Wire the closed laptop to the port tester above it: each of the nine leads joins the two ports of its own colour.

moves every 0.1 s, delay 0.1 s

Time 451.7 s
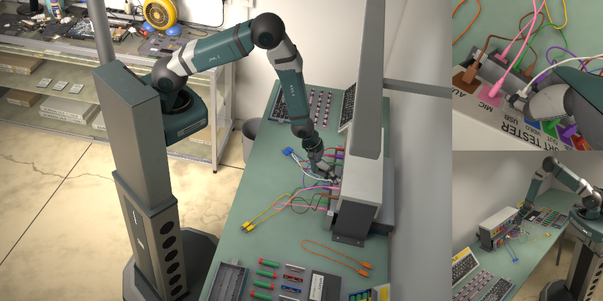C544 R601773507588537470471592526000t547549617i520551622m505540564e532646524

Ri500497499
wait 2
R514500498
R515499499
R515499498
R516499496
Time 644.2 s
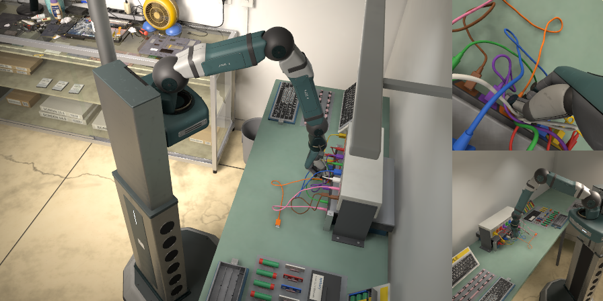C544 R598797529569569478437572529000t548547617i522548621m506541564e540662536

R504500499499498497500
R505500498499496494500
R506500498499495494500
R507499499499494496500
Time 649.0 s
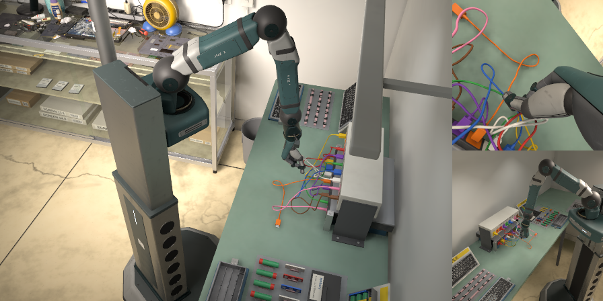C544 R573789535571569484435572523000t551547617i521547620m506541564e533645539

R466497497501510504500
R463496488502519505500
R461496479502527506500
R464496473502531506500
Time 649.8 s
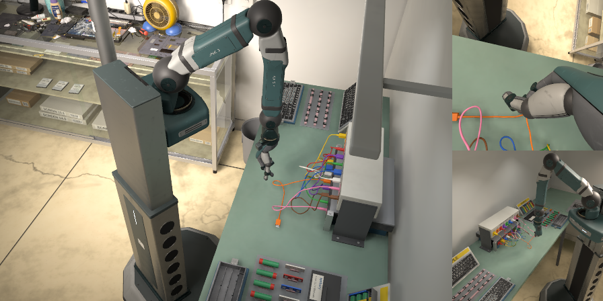C544 R543786517537578450458562566000t551547617i521547620m506541564e528640526

R490503456501534502500
R492503454501534502500
R495504452501533501500
R502507452500531501500
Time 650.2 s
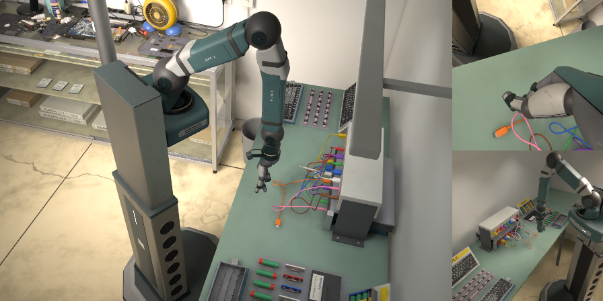C544 R538788498506580440494560579000t551547617i521547620m506541564e526642510

R511511456500526501500
R522516464500518500500
R529519473500511500500
R533520479500506500500
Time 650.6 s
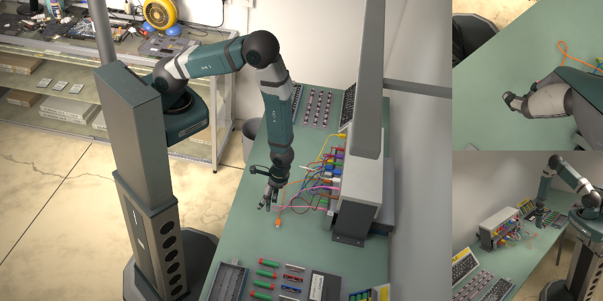C544 R544793480485580442520560577000t551547617i521547620m506541564e527651499

R533519481500504500500
R528516484500503499500
R520511489500502499500
R510506495
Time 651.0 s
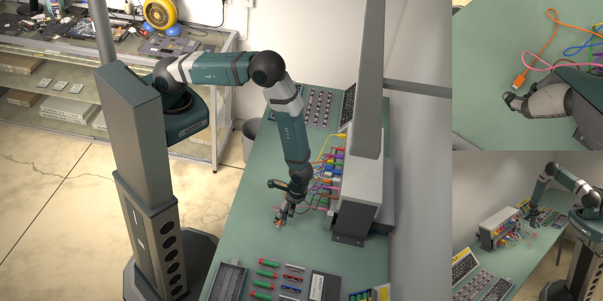C544 R557801473480580443525560576000t551547617i521547620m506541564e531662497

hold
hold
Rt495501501i499498499
R500499500500500500500t504498500
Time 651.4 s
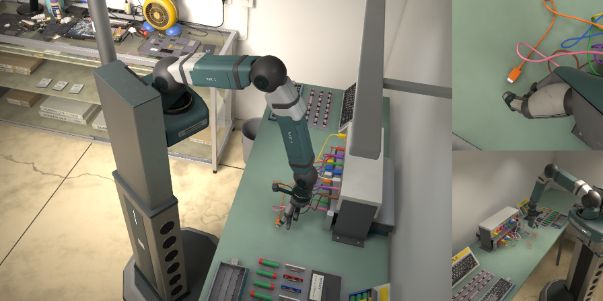C544 R558802472481580443525560576000t551547617i521547620m506541564e531663497

hold
R500500500
hold
hold
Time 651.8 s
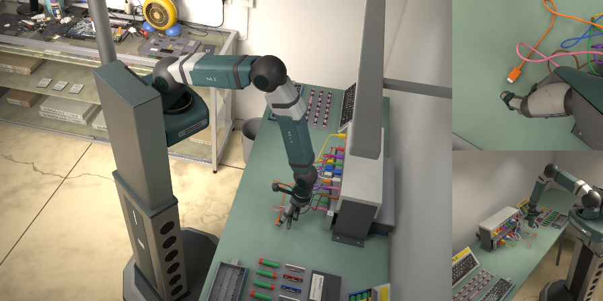C544 R558802472481580443525560576000t555546617i520545619m506541564e531663497

hold
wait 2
R497504504
R493509508
R490513513
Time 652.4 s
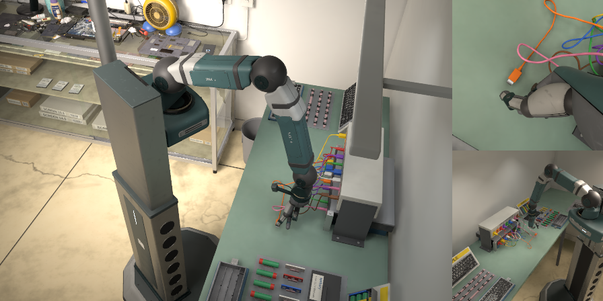C544 R556804474481580443525560576000t555545617i520545619m506541564e531663497

R490514515500499500500
R495513516500497499500
R500511515500496499500
R502509514500497500500
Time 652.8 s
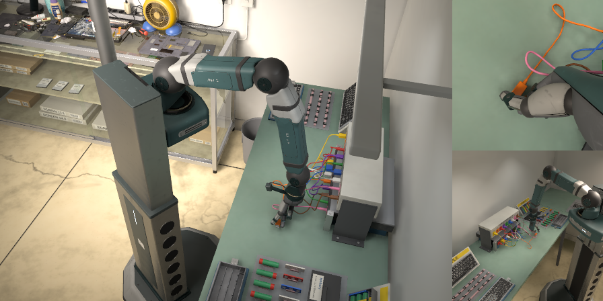C544 R554809480483580442523560576000t555545617i520545619m506541564e534666500

R502507512500497500500
R502506510500497500500
R502505509500497500500
R502505507
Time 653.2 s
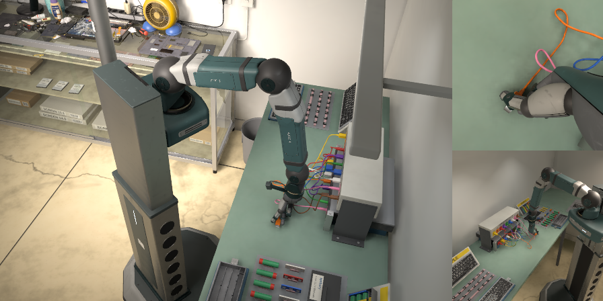C544 R555812485485580442520560577000t555545617i520545619m506541564e536668503

R501504504500499500500
R501502502
hold
R500500500
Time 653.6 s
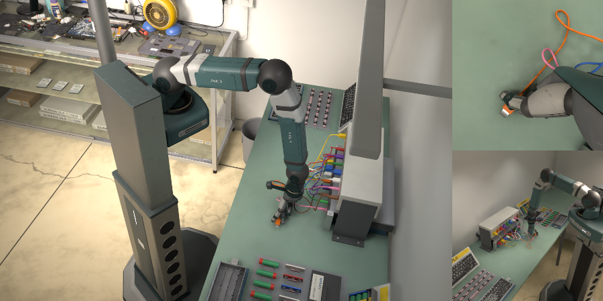C544 R556813486486580442519560578000t555545617i520545619m506541564e536669504

hold
Rt487505502
Rt485506502i500500501
Rt485505502
Rt485504502
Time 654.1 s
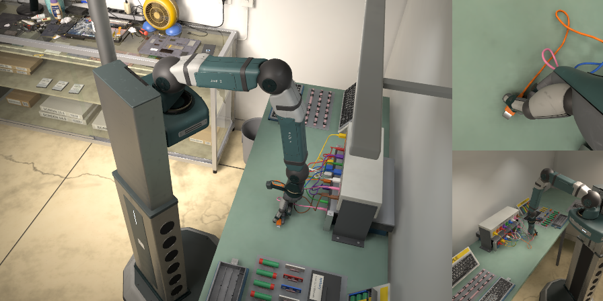C544 R555813486486580442519560578000t548546619i520546620m506541564e536669504

Rt485503502
Rt485502502i500499499
Rt486505501
Rt486510498i501498498
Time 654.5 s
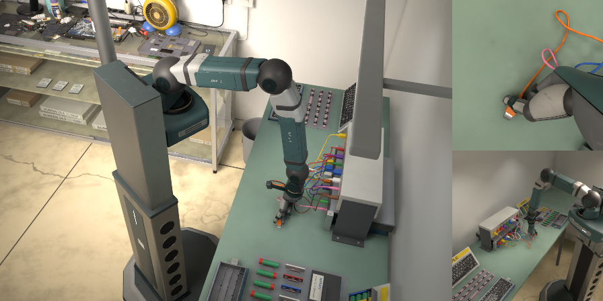C544 R555813486486580442519560578000t547544619i520545620m506541564e536669504

hold
hold
hold
R498497498
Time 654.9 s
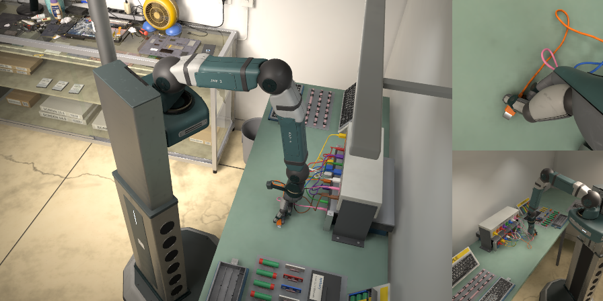C544 R555813486486580442519560578000t548545618i521546619m506541564e536669504

R495494497500501500500
R489492496500502500500
R481493497500502500500
R476493501t488507500
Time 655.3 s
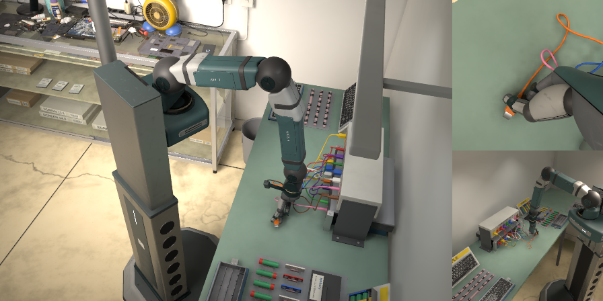C544 R550810484485580442521560577000t548545618i521546619m506541564e534666502

R472494507
R472494517500498500500
R474494527500495500500
R479493534500492501500
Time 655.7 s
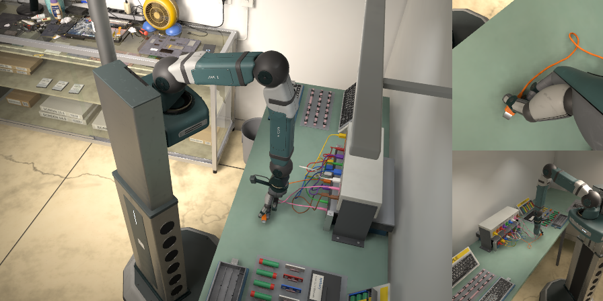C544 R539807491487580441518560578000t549545618i521546619m506541564e533661503

R485491538500490501500
R492488540500488500500
R497486542500487500500
R500485542500485501500
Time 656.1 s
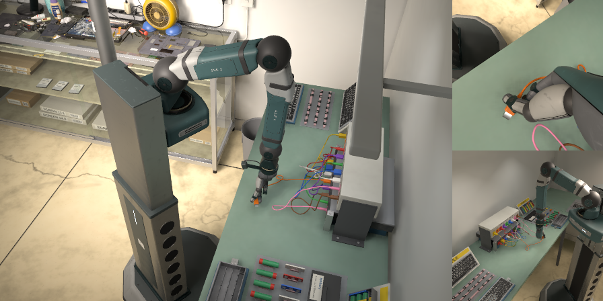C544 R535802510498580440503560580000t549545618i521546619m506541564e535655517

R503485542500484501500
R507484541500482500500
R510483539500480500500
R512483538500478500500
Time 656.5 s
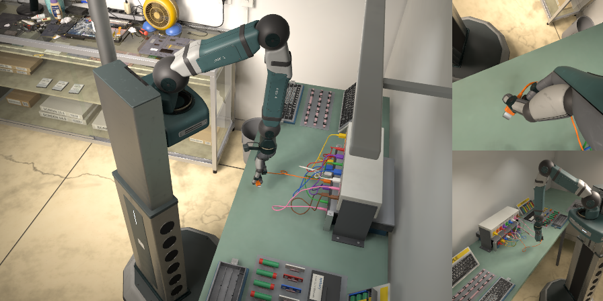C544 R538795526513580441483560578000t549545618i521546619m506541564e534648535

R515483537500478500500
R518483535500478500500
R519483534500477500500
R522483532500476500500
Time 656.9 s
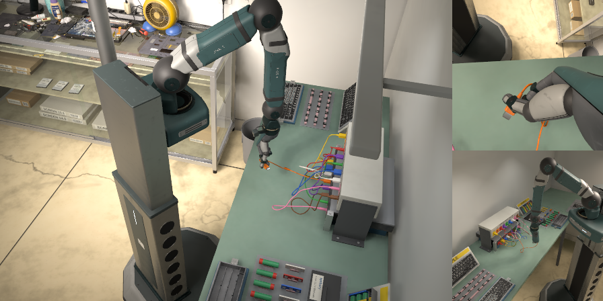C544 R546788541531580449458560568000t549545618i521546619m506541564e529642548

R525483530500476500500
R527483528500476500500
R530484526500475500500
R532486522500477500500
